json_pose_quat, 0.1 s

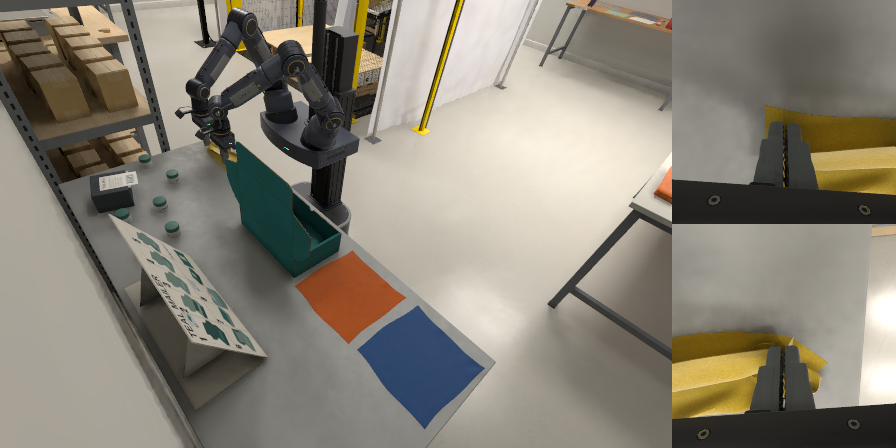R 492 -80 39, 0 0 -100, 0 -100 0, 2. L 500 87 41, 0 -1 -100, 0 -100 1, 1. Base. Camera 1037 1215 885, -53 -49 -69, -74 67 10
{"right": {"position": [0.492, -0.080, 0.039], "rotation": [0.001, -1.000, -0.002, -0.002], "gripper": 0.002}, "left": {"position": [0.500, 0.087, 0.041], "rotation": [0.003, 1.000, 0.001, 0.000], "gripper": 0.001}, "base": [0.000, 0.000, 0.000]}

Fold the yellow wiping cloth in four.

{"right": {"position": [0.490, -0.082, 0.043], "rotation": [-0.001, -1.000, -0.002, -0.007], "gripper": 0.000}, "left": {"position": [0.498, 0.088, 0.046], "rotation": [0.001, 1.000, 0.000, 0.006], "gripper": 0.000}}
